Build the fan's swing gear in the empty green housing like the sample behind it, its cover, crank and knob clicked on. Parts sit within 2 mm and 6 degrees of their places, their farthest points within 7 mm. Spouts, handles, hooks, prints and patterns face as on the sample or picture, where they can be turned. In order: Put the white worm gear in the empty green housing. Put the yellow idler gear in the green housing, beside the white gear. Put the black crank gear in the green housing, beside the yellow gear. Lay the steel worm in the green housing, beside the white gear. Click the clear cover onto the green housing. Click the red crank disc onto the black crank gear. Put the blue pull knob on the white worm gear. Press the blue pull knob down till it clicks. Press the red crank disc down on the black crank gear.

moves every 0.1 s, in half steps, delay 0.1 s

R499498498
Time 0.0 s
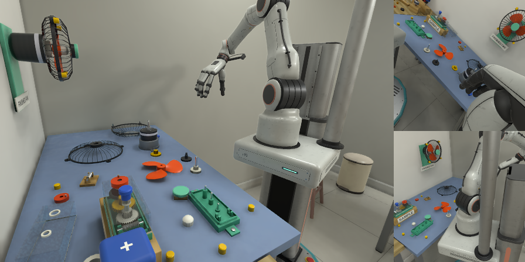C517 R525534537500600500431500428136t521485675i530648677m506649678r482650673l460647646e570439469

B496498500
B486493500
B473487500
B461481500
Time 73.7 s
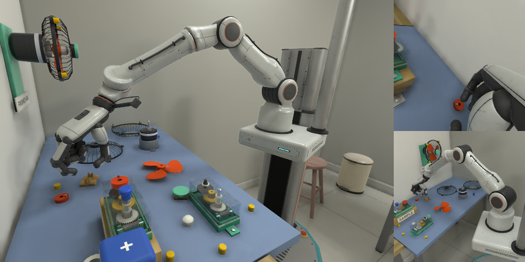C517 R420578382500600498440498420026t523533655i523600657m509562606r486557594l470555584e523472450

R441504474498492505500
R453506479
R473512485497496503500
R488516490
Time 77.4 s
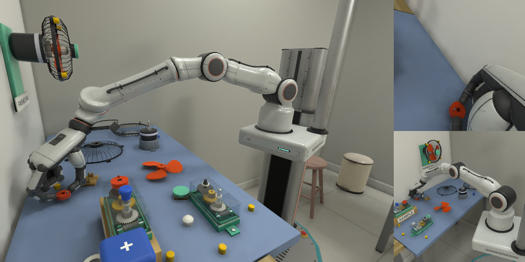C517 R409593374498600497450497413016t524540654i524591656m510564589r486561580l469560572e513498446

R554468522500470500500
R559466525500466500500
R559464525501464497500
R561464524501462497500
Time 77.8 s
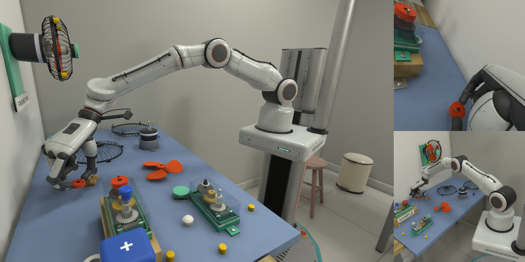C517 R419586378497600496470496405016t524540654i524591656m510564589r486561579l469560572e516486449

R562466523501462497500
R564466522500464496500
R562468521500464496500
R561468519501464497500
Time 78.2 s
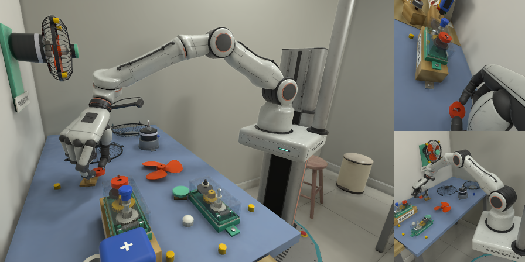C517 R432578383498600496497496400016t524540654i524591656m510564589r486561579l469560572e519477452

R564470516501462497500
R565472513500462496500
R566474511500462496500
R566476509501464497500
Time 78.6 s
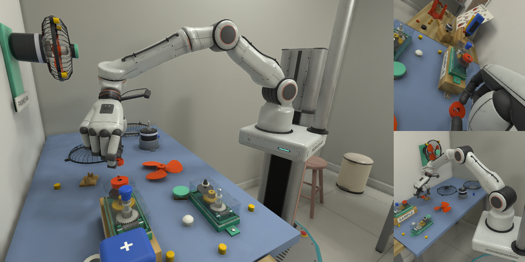C517 R445572387500600496524496403016t524540654i524591656m510564589r486561579l469560572e523471453

R567480506503464497500
R568486504503464497500
R569490501501464497500
R569494497501464497500
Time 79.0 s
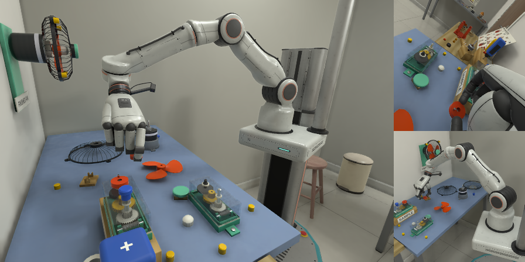C517 R461568388501600497552497415016t524540654i524591656m510564589r486561579l469560572e528465452

R569496495501462497500
R570498492501462497500
R571498490501464497500
R571500485501464497500
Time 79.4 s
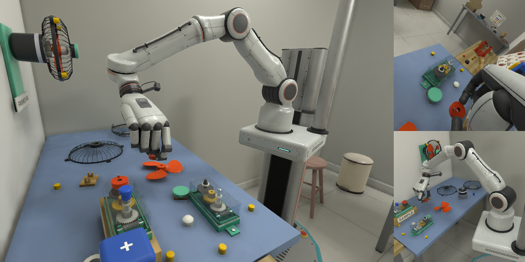C517 R473567387501600497571497430016t524540654i524591656m510564589r486561579l469560572e531462450

R573500483501462497500
R572502481502462499500
R569504480502464499500
R569506480501464497500
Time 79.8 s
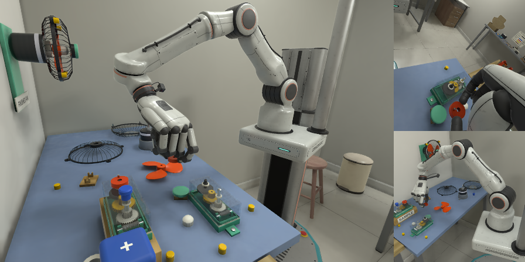C517 R490567383502600498589497455016t524540654i524591656m510564589r486561579l469560572e538460443

R567508479501464497500
R566510477501466497500
R559510480500468500500
R547516484500474500500
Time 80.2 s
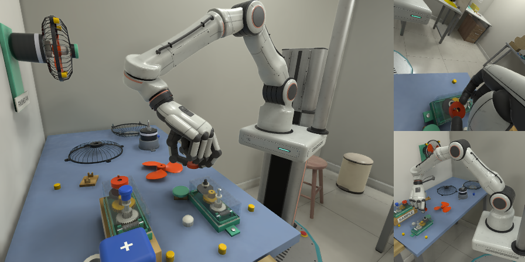C517 R505569378503600499598497480016t524540654i524591656m510564589r486561579l469560572e542459437

R534520489499480498500
R519524495501486497500
R509520496499490498500
hold
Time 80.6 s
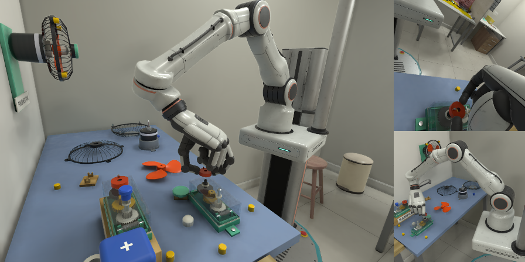C517 R511573376503600500600497493016t524540654i524591656m510564589r486561579l469560572e543461434

hold
hold
hold
R501500502
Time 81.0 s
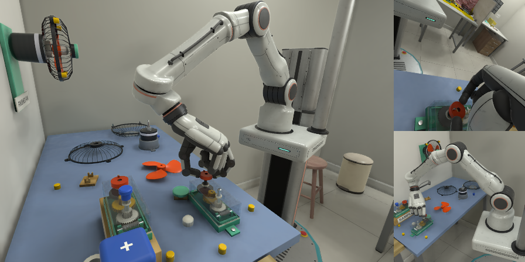C517 R511575375504600500600496495016t524540654i524591656m510564589r486561579l469560572e543462433

hold
R501502504
R501506504
R501508502
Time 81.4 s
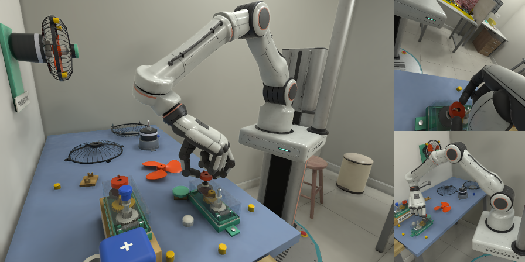C517 R511576376504600500600496495016t524540654i524591656m510564589r486561579l469560572e542462433

R501510502
R501510502
R501510502
R501510502
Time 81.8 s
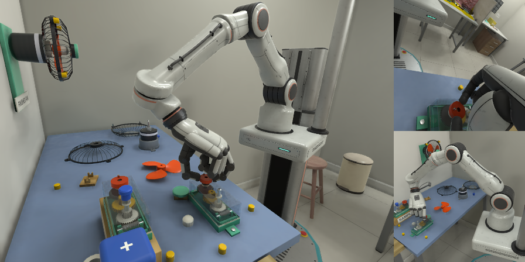C517 R511578376504600500600496495016t524540654i524591656m510564589r486561579l469560572e542463433

R501510502
R501508502
hold
hold
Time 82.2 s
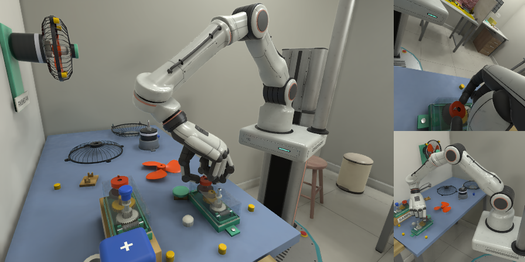C517 R511580376504600499600496495016t524540654i524591656m510564589r486561579l469560572e541464432

R501508502
R501516502t500511497i502489496m500500502r500500501l501499501
R501520502t501518494i503482492r500500502
R501526502t502521493i504479491r499500501
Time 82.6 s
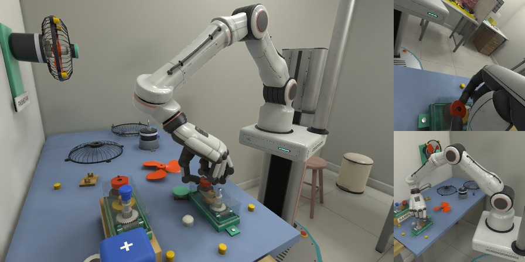C517 R511581376504600499600496495015t524540653i525591655m510564590r486561580l469559573e541464432

R501532502t502521493m500500499r499500499
R501536504l500500499
R501536504i503480493r500501499
R501534504502500499500
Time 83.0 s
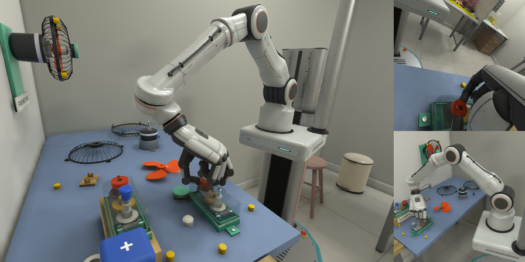C517 R511582376503600499600497495014t524542650i526591653m510564589r485560580l469559573e541465432

hold
hold
R503514503
R503498503t501515497i502484496
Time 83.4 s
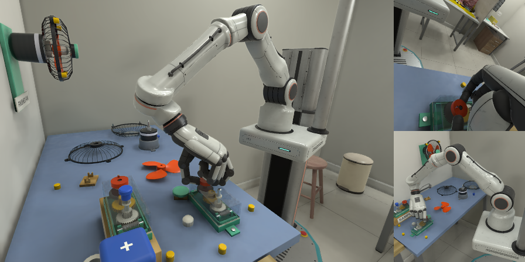C517 R511581376503600500600497495014t524542651i525591653m510564589r486561580l469559572e541465432

R501498504t501505498i501494498
R501500502t500500498i500499498
Rt500499499i501500498
Rt499499499i500501499
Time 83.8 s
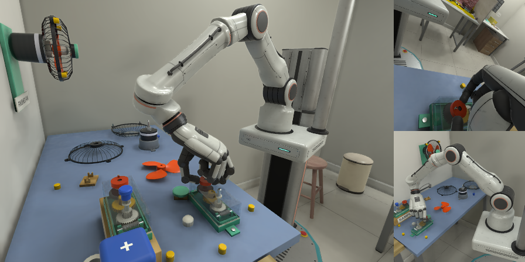C517 R511581376503600500600497495017t524539651i525593653m510564589r486561580l469559572e541465432

Rt500499500
hold
hold
Rt500500499
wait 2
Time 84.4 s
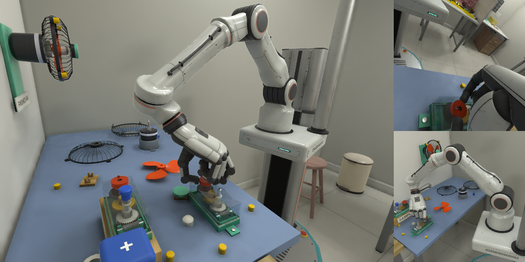C517 R511581376503600500600497495019t524538650i525593653m510564589r486561580l469559572e541464432

Rt500501500
hold
R501500502
Ri501499500
hold
Rr501500500l499500500
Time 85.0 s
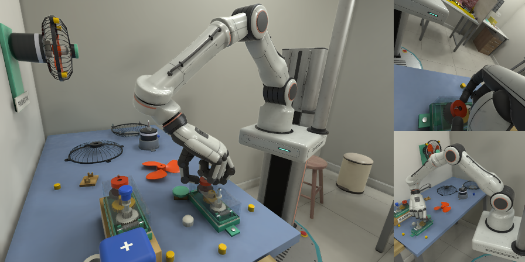C517 R511581376503600500600497495018t524539650i525593653m510564589r486561580l469559572e541464432

Rt499501500i500499500
R500498504
R500492506500502500500r499500500l501500500
R500484511
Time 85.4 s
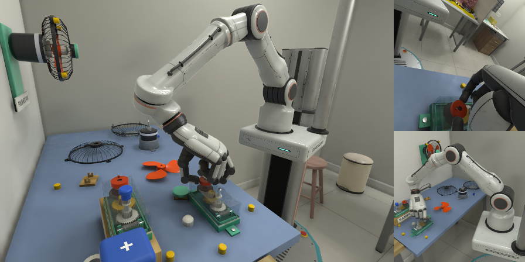C517 R511581376503600500600497495018t523539651i526593653m510564589r487561580l467559572e541464432

R498480529498506501500
R498484550496510500500t500500504i498501504m499499512r500497510l502497509
R495488577496512500500t501500505i498502504
R493492593494516500500t501499503
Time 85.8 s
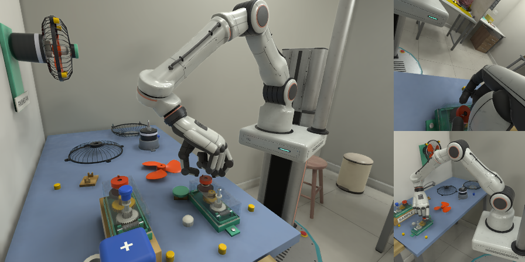C517 R510578386503600497599497488018t523539654i524595657m509562599r486558588l470556580e543457440

R492494602494518500500i500501500m500499506r500500503l500500502
R491496611496518501500m500500503r500500503l500500503
R489498611496518501500m500500503r500500503
R488498608496518501500l501500502
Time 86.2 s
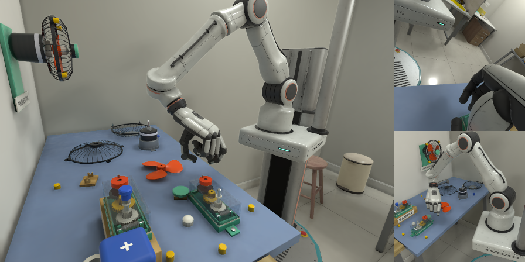C517 R508577406502600493597497476019t524538655i524596657m509562604r486558592l469556583e545450451

R485498606496518501500r500499502l501500501
R482498608496518501500r500499501
R477498607496518501500
R474498604497518503500
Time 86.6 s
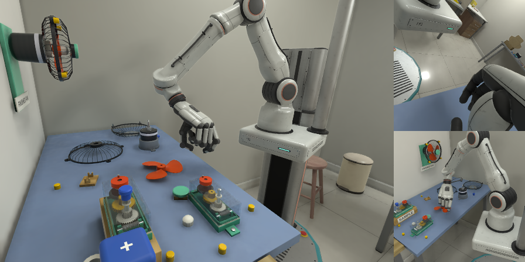C517 R504577428500599488593496463019t524538655i524596657m509562605r486557594l470556584e546445464

R469498604497520503500
R464498602497520503500
R459498599497518503500
R456498596498518505500
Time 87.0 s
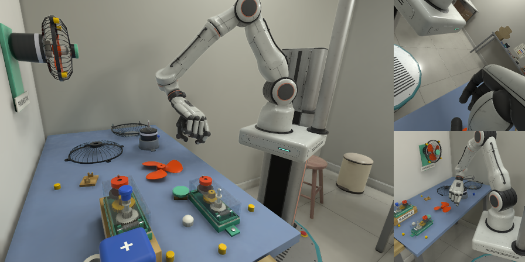C517 R497576451495599483586495449019t524538655i524596657m509562605r486557594l470556584e546444475

R451498594500520504500
R448498593500518504500
R442498589498518505500
R438498588498520505500
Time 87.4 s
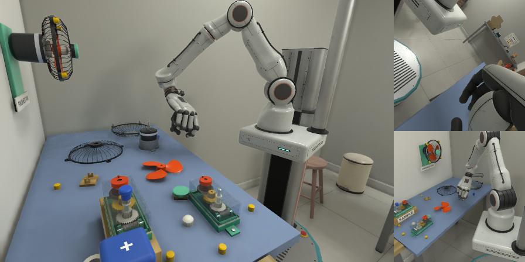C517 R485576471490598481578496438019t524538655i524596657m509562605r486557594l470556584e542447486

R434498585498520505500
R432498584498518505500
R430500580498518505500
R430500579498520507500
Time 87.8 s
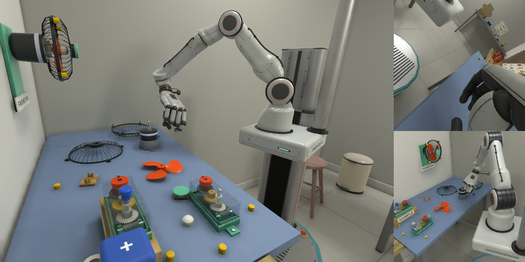C517 R471576489485597479568495427019t524538655i524596657m509562605r486557594l470556584e536454496

R428502575498520507500
R432502569498518507500
R443504558500516506500
R455506545500512506500
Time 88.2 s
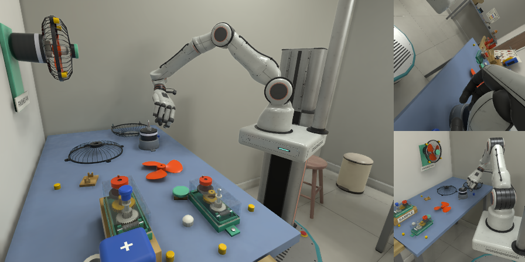C517 R456576505479596480558495418019t524538655i524596657m509562605r486557594l470556584e530463505

R471512526501508504500
R485518512501506504500
R494514500
hold
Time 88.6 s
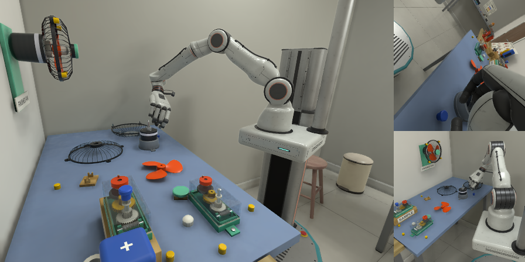C517 R451580511476595480553496415019t524538655i524596657m509562605r486557594l470556584e527469510

hold
hold
hold
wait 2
R503496497
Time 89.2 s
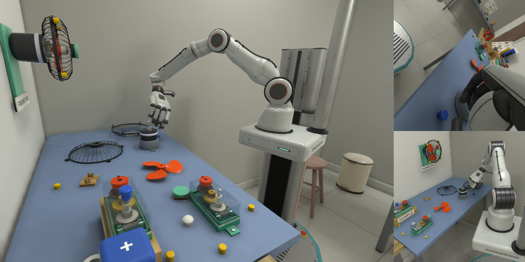C517 R450580510475595481553497415019t524538655i524596657m509562605r486557594l470556584e527469509

hold
R501498497
hold
hold
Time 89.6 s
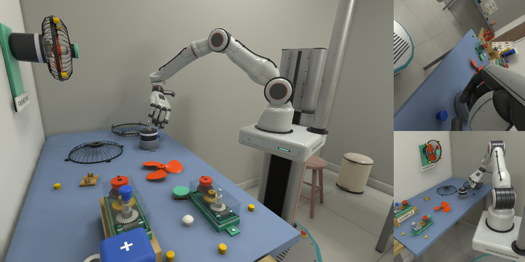C517 R450580510475595481553497415019t524538655i524596657m509562605r486557594l470556584e527469509

R500516500
R500534500
R499546498
R497546497
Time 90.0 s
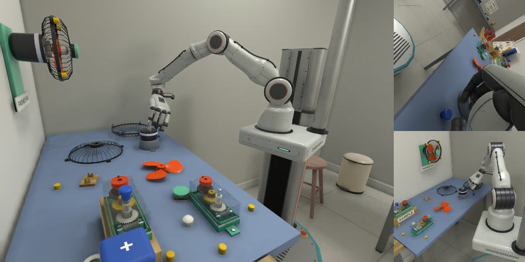C517 R450586510475595481553497415019t524538655i524596657m509562605r486557594l470556584e525472510

R496540495
R496530495t500503500i500497500
R499516496t501505500i501495500
R499506498i501495500
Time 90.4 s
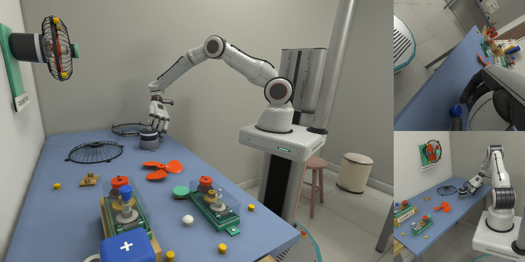C517 R449593509476595481553496415016t524541655i524593657m509562605r486557594l470556584e522476511

Ri500494500
Rt500501500i500495500
Rt500501500i501494500
R502500499t500503500i501494500
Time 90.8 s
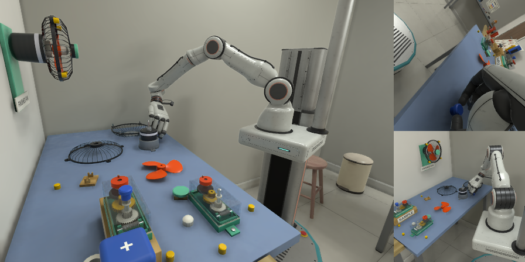C517 R449593509475595481553497415010t525543655i525588657m509562605r486557594l470556584e522476511

Rt500500499i500499499
Rt500502499i500498498m500500498r500500498l500500498
R502498499t500503498i500497497m500500495r500500496l501500496
R502488499r500500496
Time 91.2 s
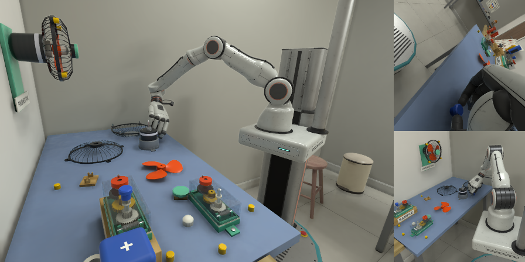C517 R449594509475595481553497415010t524543654i525586656m509562604r486557593l470556583e522476511

R506478498500498500500t501505499i501495499m500500495r500500496l501501496
R514464492500496500500m500500496r500500496l501501496
R527452485500492500500m500500496r500500496
R544438476500488500500m500500496r500501496l500501497
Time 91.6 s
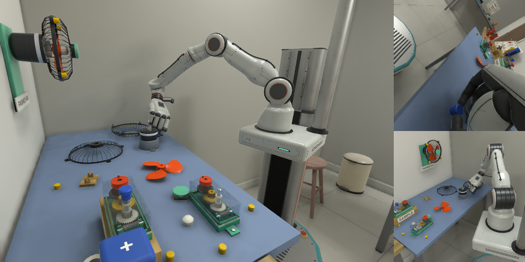C517 R451588508476595480555497416009t525544654i525585657m509562597r486557587l470557578e524473510

R560432466499486498500m500500496r500501496l500501497
R570430458499484498500m500500496r500501496l500501497
R576438453499482498500m500501496r499501497l500501497
R584450446499480498500
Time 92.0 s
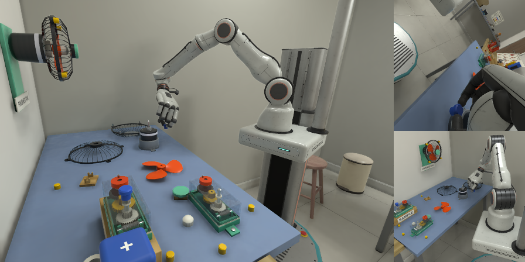C517 R466572500477595478565498424009t525544655i525585657m509563591r486558582l470558574e536455502

R588466440499480498500m500501498r499502498l500501499
R587480430499482496500
R585490425499482496500
R578496419499480496500r500502499
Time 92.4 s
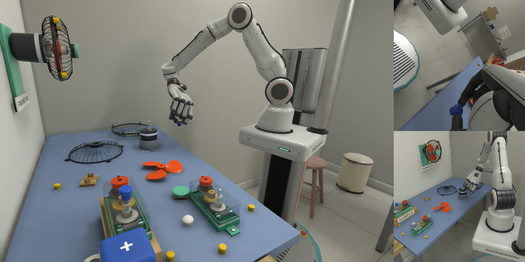C517 R482567487480595476573498432009t525544655i525585657m509564589r486560580l469559573e546446495

R571498413499480496500
R560498406497480497500
R551498399497480499500
R543498394497480499500
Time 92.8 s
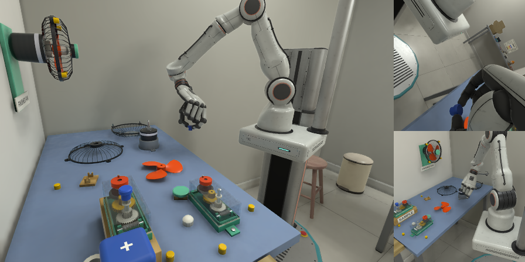C517 R498567466485595473583498445009t525544655i525585657m509564589r486561580l469559573e556439484

R533498391499482498500
R524498390497482497500
R518498386497482497500
R513500388497482499500
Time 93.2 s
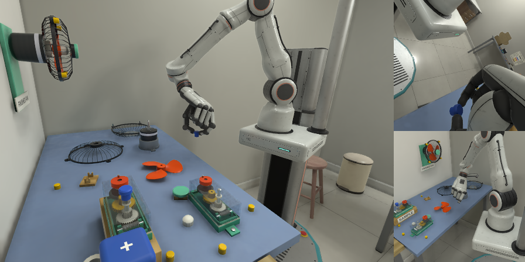C517 R503567445489595472589498455009t525544655i525585657m509564589r486561580l469559573e558438478

R510498387497482499500
R509498385496482500500
R509498385496482500500
R510498387497482499500
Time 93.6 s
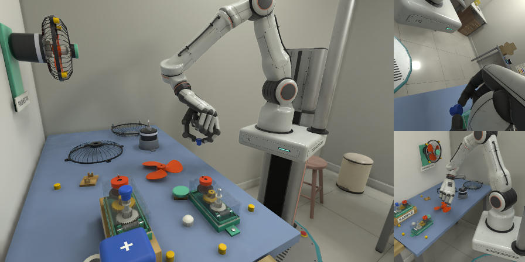C517 R506566421493595471595498468009t525544655i525585657m509564589r486561580l469559573e556440469

R513498388496482500500
R517498388496482500500
R521498387497482499500
R523498388497482499500
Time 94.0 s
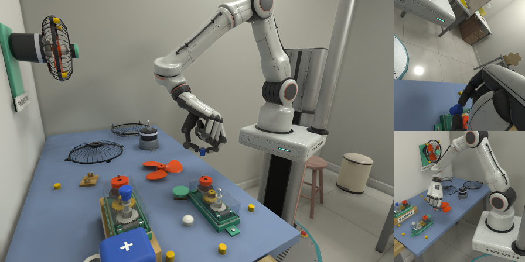C517 R509566396497595470598497482009t525544655i525585657m509564589r486561580l469559573e552444458

R527500391496482500500
R530502394496482501500
R531502402498484501500
R529504418497486499500
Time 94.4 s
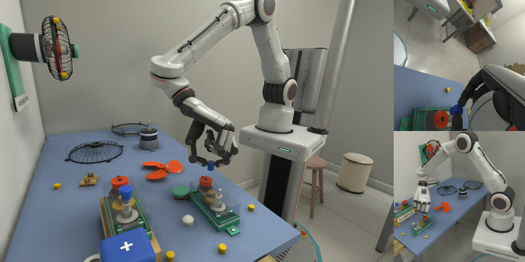C517 R516567371502596470600497497009t525544655i525585657m509564589r486561580l469559573e549451442

R523506438496488500500
R513514463496492500500
R507520484498496501500
R501514497
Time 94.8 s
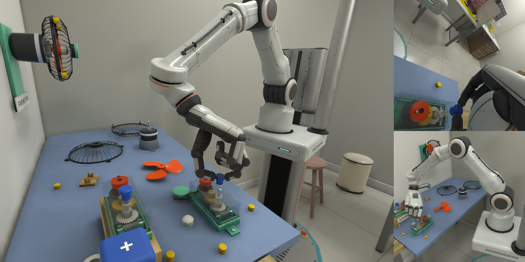C517 R519570361504595470600497503009t525544655i525585657m509564589r486561580l469559573e548455436

hold
hold
hold
hold
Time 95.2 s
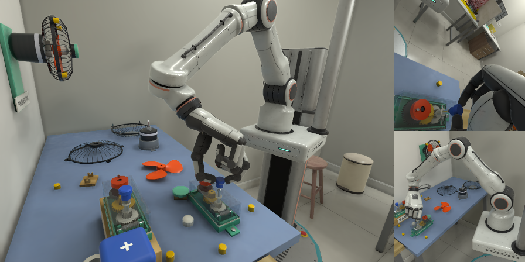C517 R519571361504595469600497504009t525544655i525585657m509564589r486561580l469559573e548456436

hold
R500498504
hold
hold
hold
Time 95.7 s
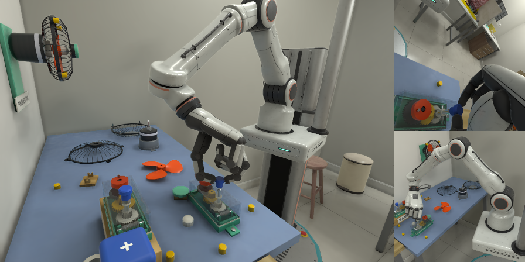C517 R519571361504595469600497503009t525544655i525585657m509564589r486561580l469559573e548455436

R501502504
R501506504
R503510501
R503510501
R501508502
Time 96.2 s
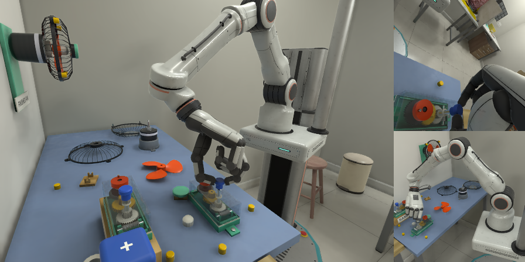C517 R520572361504595469600497503009t525544655i525585657m509564589r486561580l469559573e548456436

R501508502
R501510502
R501510502
R501510502
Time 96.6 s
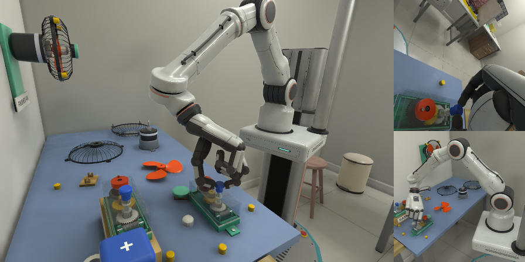C517 R520575361504595469600497504009t525544655i525585657m509564589r486561580l469559573e547457435

R501508502t502505498i500497499
hold
hold
R501500502t501503499
